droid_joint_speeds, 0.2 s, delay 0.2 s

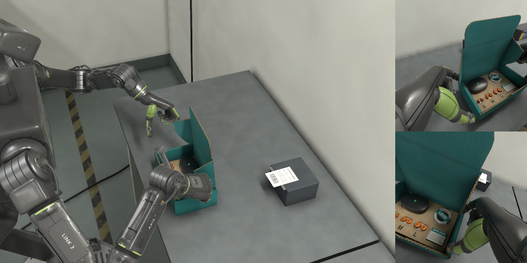R joints 27 47 -22 121 50 -77 46, 468 -202 85, 0 34 -94, 100 2 0, 53, tips 16 0 125, 15 92 126, 6 44 72, -10 40 64, -21 40 58. L joints 41 36 -41 124 48 -72 64, 447 39 130, -5 -56 -82, -99 15 -5, 58, tips 15 2 124, 13 -98 124, 6 -43 74, -10 -40 66, -21 -39 59. Torso joints 368. Base. Camera 194 -1085 1165, 23 71 -67, 95 -31 0

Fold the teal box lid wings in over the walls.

[0.00, 0.00, 0.00, 0.00, 0.00, 0.00, 0.00, 0.43, 0.000, 0.000, 0.000, 0.000, 0.000, 0.000, 0.000, 0.000, 0.000, 0.000, 0.000, 0.006, 0.000, 0.000, 0.000, -0.15, -0.27, -0.25, -0.01, -0.88, 0.28, -0.04, 0.41, 0.000, 0.000, 0.000, 0.006, 0.005, 0.001, 0.000, 0.000, 0.000, 0.000, 0.000, 0.000, 0.000, 0.000, 0.000, 0.000, 0.000, 0.000, 0.00]
